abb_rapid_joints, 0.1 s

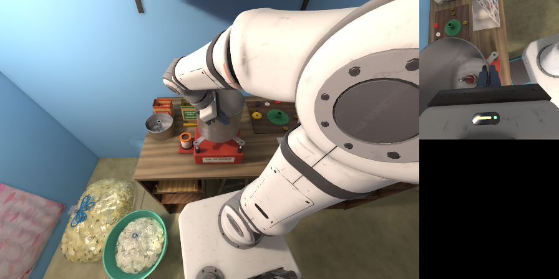R joints -21 -7 129 -34 78 -42, 353 -15 298, -4 -60 -80, -97 21 -11, 6. Torso joints 505. Base. Camera -4 132 689, 59 -15 -80, -24 -97 0
MoveAbsJ [-21.5,-7.4,128.5,-33.5,78.4,-41.8], vmax, fine, tool0;
g_MoveTo 5.6;
Set_torso [505.4];
Set_base [0.0,0.0,0.0];

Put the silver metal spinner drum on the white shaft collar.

MoveAbsJ [-22.0,-7.2,130.1,-34.5,76.5,-39.3], vmax, fine, tool0;
g_MoveTo 0.1;
